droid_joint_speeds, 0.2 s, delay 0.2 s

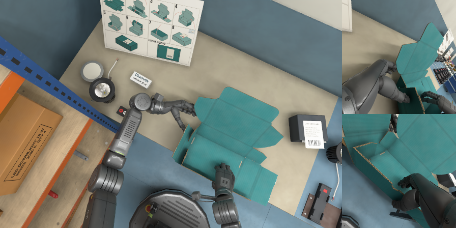R joints 23 7 -46 105 0 -87 37, 415 9 780, -6 -1 -100, 98 20 -6, 50, tips 16 25 126, 20 92 128, 4 90 125, -12 99 121, -28 98 106. L joints 41 27 -14 51 92 -76 10, 565 211 858, -28 -90 -32, -93 18 32, 84, tips 14 0 126, 21 -98 126, 4 -100 126, -13 -98 121, -28 -98 106. Torso joints 300. Base. Camera 367 205 1762, 20 10 -97, 48 -88 1

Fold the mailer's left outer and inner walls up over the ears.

[0.05, -0.02, 0.00, -0.05, 0.04, -0.04, 0.01, 0.35, 0.001, -0.034, -0.005, 0.001, -0.003, -0.006, 0.000, 0.000, 0.000, 0.000, -0.012, -0.002, 0.000, -0.012, 0.004, -0.28, -0.01, 0.15, 0.35, 0.11, 0.17, 0.11, 0.86, 0.006, -0.035, -0.029, 0.001, 0.057, -0.021, 0.000, 0.059, -0.010, 0.000, 0.026, 0.000, 0.000, 0.019, 0.009, 0.000, 0.000, 0.000, 0.00]
